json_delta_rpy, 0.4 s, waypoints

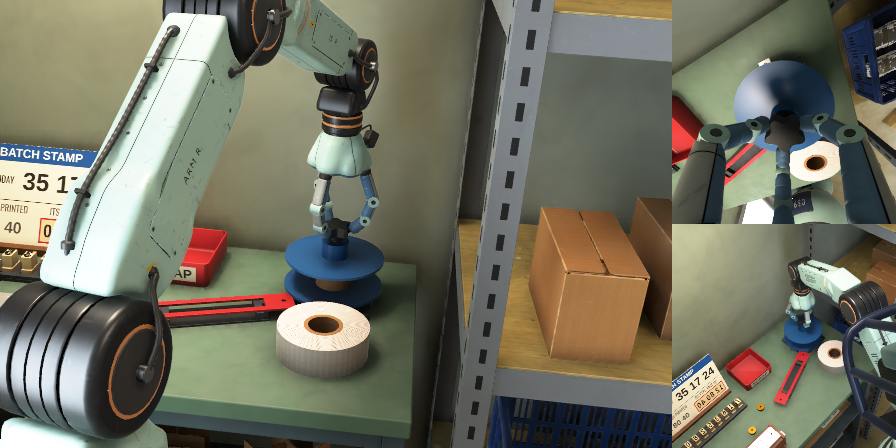R 518 -262 130, -1 0 -100, -91 -41 1, 38, tips 0 -26 146, 24 14 146, -24 13 147. Base. Camera -643 -159 659, 91 -8 -41, -6 -100 5

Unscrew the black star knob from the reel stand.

{"arm": {"position": {"x": 0.4, "y": -0.8, "z": 0.7}, "rotation": {"roll": 0.1, "pitch": -0.2, "yaw": 51.1}, "grip": 0.16, "thumb": {"thumb_x": 0.0, "thumb_y": 29.8, "thumb_z": -17.1}, "index": {"index_x": -38.1, "index_y": -22.4, "index_z": -28.2}, "middle": {"middle_x": 40.1, "middle_y": -21.0, "middle_z": -29.6}}, "base": {"forward": -0.1, "left": 0.0, "turn_left": 0.0}}
